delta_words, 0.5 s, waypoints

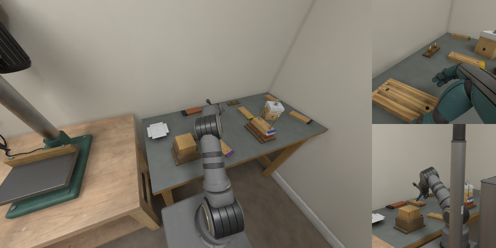R 218 576 726, -24 80 55, 92 0 40, 72, tips 13 -3 104, 18 82 105, 4 82 105. Base. Camera 631, 0 69 72, 100 0 0

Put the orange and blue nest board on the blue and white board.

R left 6 down 41 away 12 cw 1 open 1t500500500i500500500m500500500 B500500500
